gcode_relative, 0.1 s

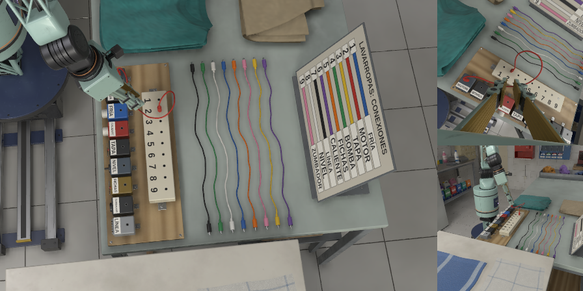R 545 -528 155, 38 0 -93, 35 -93 14, 20. Base. Camera 645 -1233 1686, 7 33 -94, 99 -11 4

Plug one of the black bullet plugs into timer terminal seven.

G91 G1 X6.9 Y-14.5 Z0.5 A-1.8 B2.0 C2.5 S19.6
